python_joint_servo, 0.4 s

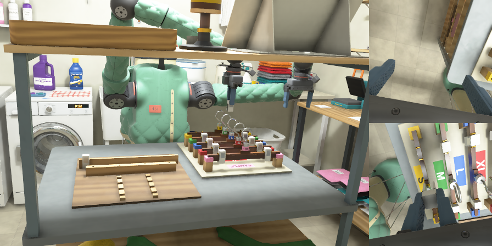R joints 144 2 -110 106 -38 67 173, 489 241 220, 0 -1 -100, 100 1 0, 20. L joints 145 88 -116 119 106 -114 34, 516 565 208, 0 0 -100, 0 -100 0, 110. Torso joints 483. Base. Camera 1830 -345 500, -93 26 -26, 26 97 5
right.servo_j([2.508, 0.039, -1.916, 1.859, -0.668, 1.167, 3.011])
right.gripper.move(0.020)
left.servo_j([2.530, 1.532, -2.024, 2.072, 1.853, -1.993, 0.592])
left.gripper.move(0.110)
torso.move(0.483)
base.move(0.000, 0.000, 0.000)

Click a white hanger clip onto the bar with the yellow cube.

right.servo_j([2.527, -0.110, -1.982, 1.842, -0.618, 1.019, 3.013])
right.gripper.move(0.001)
left.servo_j([2.530, 1.529, -2.024, 2.074, 1.854, -1.991, 0.595])
